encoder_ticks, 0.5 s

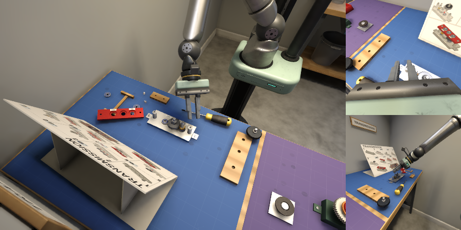R joints 73 42 54 119 50 17 65, 560 -121 958, 63 44 -64, 57 -82 0, 18. Torso joints 523. Camera 977 -17 1496, -56 -25 -79, -45 89 5
2878,2528,2661,3407,2614,2240,2785,18,523

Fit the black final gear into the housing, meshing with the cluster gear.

2837,2490,2721,3509,2587,2264,2756,23,523
